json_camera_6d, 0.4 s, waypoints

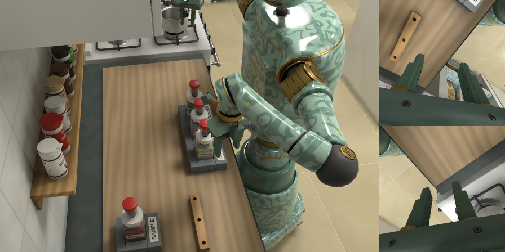R -7 -418 1525, -1 70 71, -97 -19 17, 32. L 105 62 1056, 1 70 71, 86 -36 35, 52. Base. Camera 1037, 0 -70 -71
{"right": {"position": [-0.007, -0.418, 1.525], "rotation": [-0.257, 0.689, -0.678, -0.966, -0.189, 0.174], "gripper": 0.032}, "left": {"position": [0.105, 0.062, 1.056], "rotation": [-0.504, -0.612, 0.610, 0.864, -0.362, 0.351], "gripper": 0.052}, "base": [0.000, 0.000, 0.000]}

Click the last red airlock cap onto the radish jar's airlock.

{"done": true}
